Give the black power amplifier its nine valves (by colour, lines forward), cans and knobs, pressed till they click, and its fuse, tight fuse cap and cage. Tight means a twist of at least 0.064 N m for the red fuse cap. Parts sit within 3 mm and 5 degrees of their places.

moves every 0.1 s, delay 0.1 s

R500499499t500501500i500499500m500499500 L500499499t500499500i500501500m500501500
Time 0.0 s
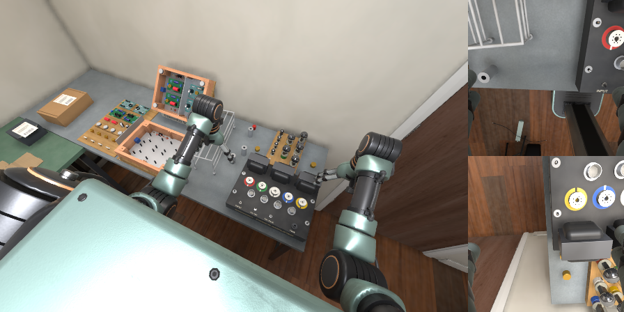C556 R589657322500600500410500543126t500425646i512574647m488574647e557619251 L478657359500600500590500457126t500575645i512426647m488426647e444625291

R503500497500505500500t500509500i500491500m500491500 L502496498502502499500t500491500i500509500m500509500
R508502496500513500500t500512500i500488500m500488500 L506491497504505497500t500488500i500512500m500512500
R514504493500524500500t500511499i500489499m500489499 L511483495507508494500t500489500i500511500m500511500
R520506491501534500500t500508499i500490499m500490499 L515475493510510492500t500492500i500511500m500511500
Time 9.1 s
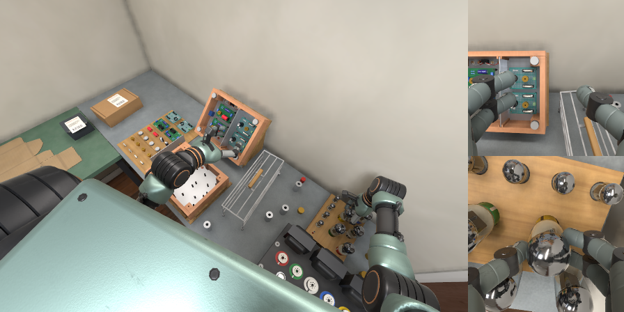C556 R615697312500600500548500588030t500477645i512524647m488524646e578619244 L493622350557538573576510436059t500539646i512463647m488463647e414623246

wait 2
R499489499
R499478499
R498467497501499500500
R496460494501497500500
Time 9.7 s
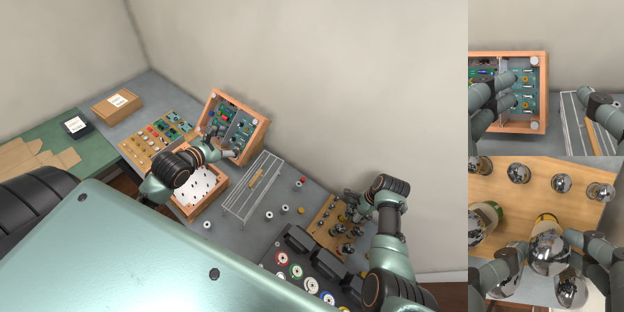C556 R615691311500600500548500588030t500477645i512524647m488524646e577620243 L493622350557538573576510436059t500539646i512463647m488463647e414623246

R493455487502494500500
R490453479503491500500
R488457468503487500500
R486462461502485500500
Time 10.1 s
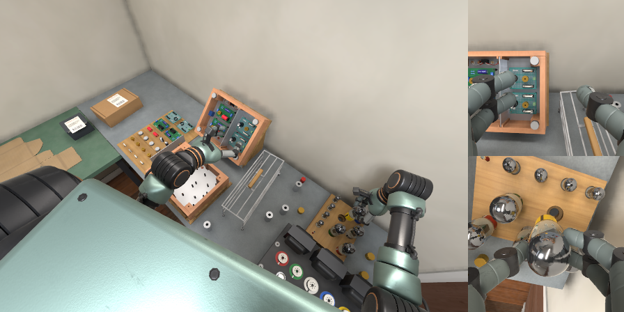C556 R612673306500600504539496592030t500477645i512524647m488524646e576624234 L493622350557538573576510436059t500539646i512463647m488463647e414623246

R484469450502483500500
R482476444501483500500
R480481438500482500500
R478484436499482500500
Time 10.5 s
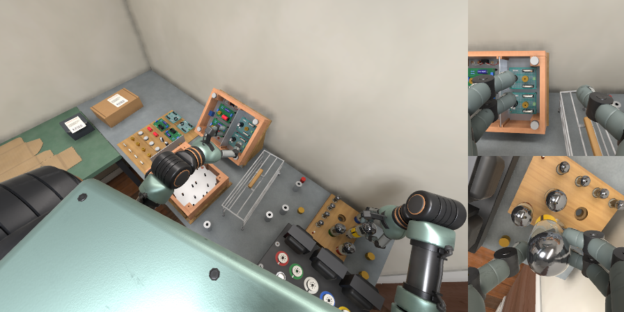C556 R605661285500600507515493599030t500477645i512524647m488524646e577627214 L493622350557538573576510436059t500539646i512463647m488463647e414623246

R478487438498482501500
R479489440497482501500
R480493444496483501500
R481497449497485501500
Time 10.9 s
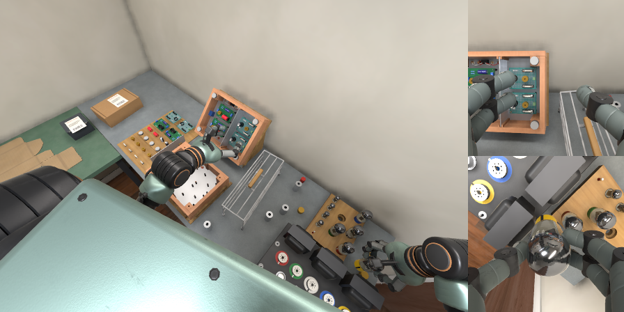C556 R597657263498600504492496600030t500477645i512524647m488524646e587619185 L493622350557538573576510436059t500539646i512463647m488463647e414623247

R483503454497486501500
R486509458498487501500
R488519460499487501500
R490527463501487500500
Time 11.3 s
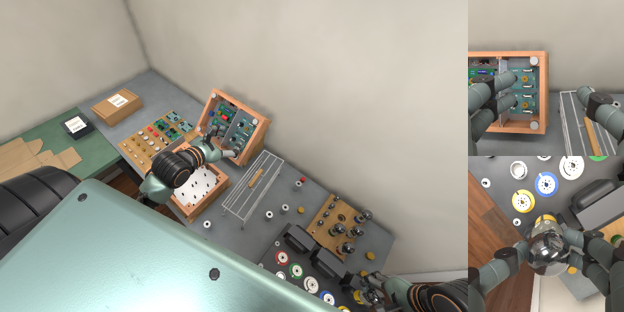C556 R590659241498600500470499595030t500477645i512524647m488524646e602596165 L493622350557538573576510436059t500539646i512463647m488463647e414623247

R493532469502489499500
R496531477503492499500
R498527485502495499500
R499518492501497499500
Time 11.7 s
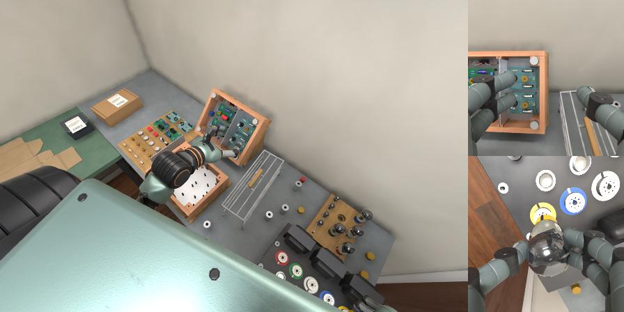C556 R588672230498600503456497590030t500477645i512524647m488524646e602584156 L493622350557538573576510436059t500539646i512463647m488463647e414623247

R499509497
hold
hold
hold
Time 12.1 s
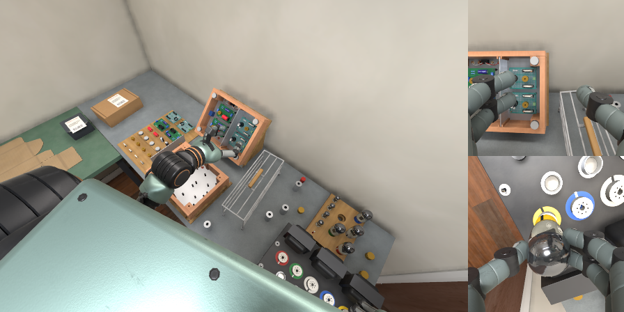C556 R588676228499600503455497589030t500477645i512524647m488524646e595588153 L493622350557538573576510436059t500539646i512463647m488463647e414623247

hold
hold
R501501502499496500500
R503503504499493501500t500539478i500466484
R502505504
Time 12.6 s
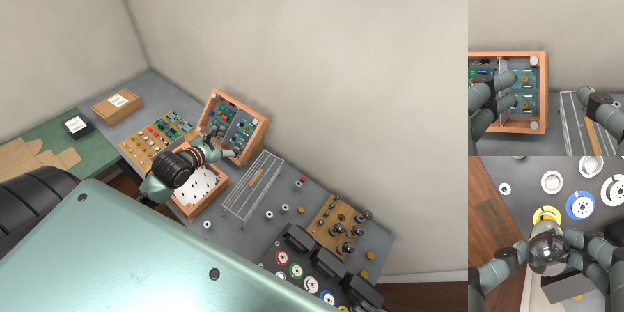C556 R588676229499600502453497588030t500477645i512524647m488524646e594589153 L493622350557538573576510436059t500539646i512463647m488463647e414623247

R500506502500498500500
R499506500
R499506500
R499507500
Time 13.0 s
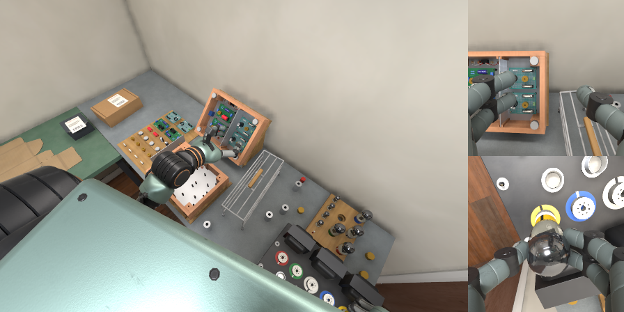C556 R588678230498600502449497586030t500477645i512524647m488524646e590594153 L493622350557538573576510436059t500539646i512463647m488463647e414623247

R500508500
R500510499
R500511500
R500512499
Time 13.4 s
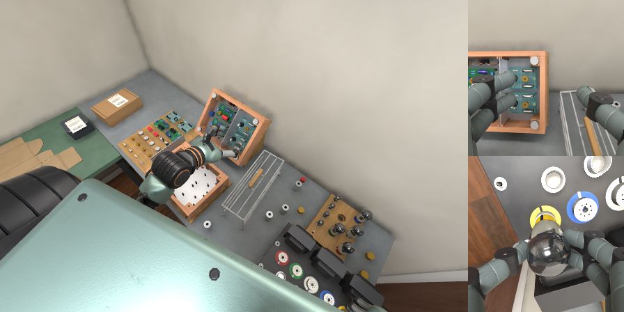C556 R589681230498600502449497586030t500477644i512524646m488524646e586597154 L494622350557537573576510436059t500539646i512463647m488463647e414623247

R500514499i500467485m500467485
R500514499
R500516499
hold
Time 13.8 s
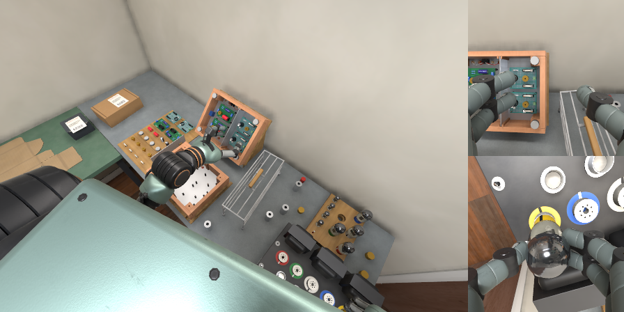C556 R589683231499600502449497586030t500476644i512523646m488524646e584599155 L494622351557537573576510436059t500539646i512463647m488463647e415623247

R501515498
hold
hold
R501510498t500532486i500476492m500476492
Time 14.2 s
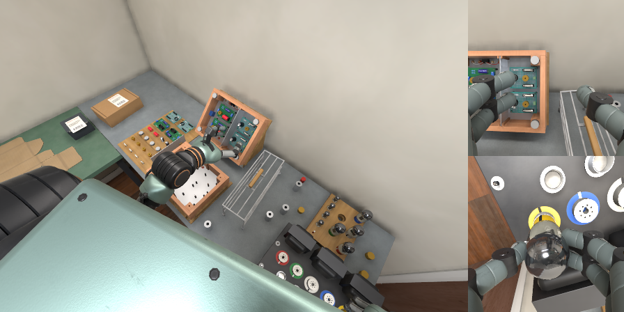C556 R589683231499600502449497586030t500475644i512522645m488523645e584600155 L494623350557537573576510436059t500539646i512463647m488463647e415623247

R501505498t500512497i500491498m500491498
R501502498t500499500i500500501m500500501
R500500498t500498500i500501500m500501500
R500500498t500497500i500502500m500502500
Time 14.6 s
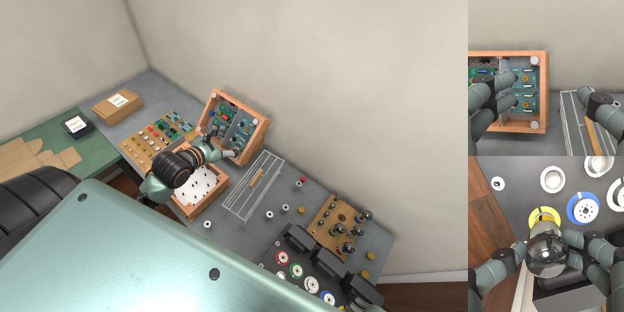C556 R589682230498600502449497586033t500474644i512523646m488524645e584598154 L494622350557537573576510436059t500539646i512463647m488463647e414623247

Rt500497500i500503500m500503500
Ri500502500
R500498499t500500499
R500489500t500501500m500501500
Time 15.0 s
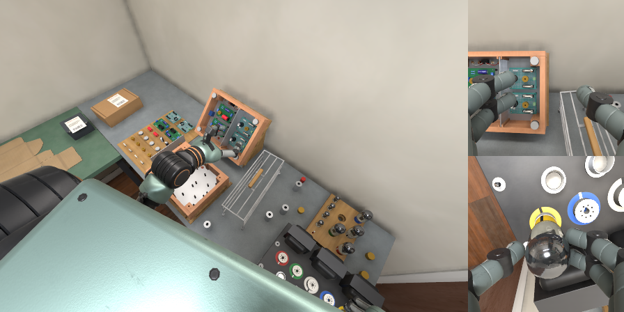C556 R588682230498600502449497586039t500471644i512527646m488527646e584598154 L493622350557538573576510436059t500539646i512463647m488463647e414623247

R500480500499500499500m500501499
R500475501498500498500m500500499
R500477502i500501500
R505484509499502500500t500498501i500503500m500502501
